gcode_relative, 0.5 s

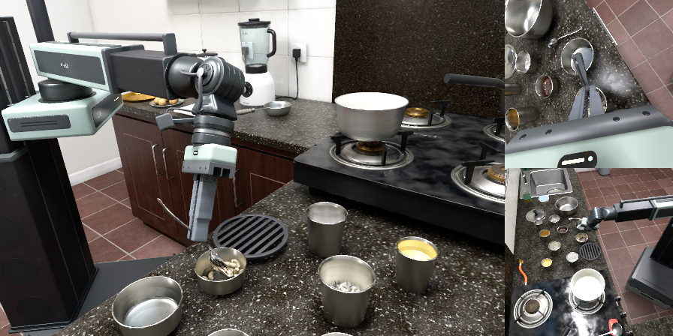R 464 -629 94, -22 -45 -87, -47 83 -31, 7. Camera 527 -1128 429, 6 91 -41, 100 -9 -5

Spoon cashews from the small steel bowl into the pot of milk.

G91 G1 X-18.4 Y1.1 Z-11.9 A3.3 B-17.0 C-5.0 S0.1
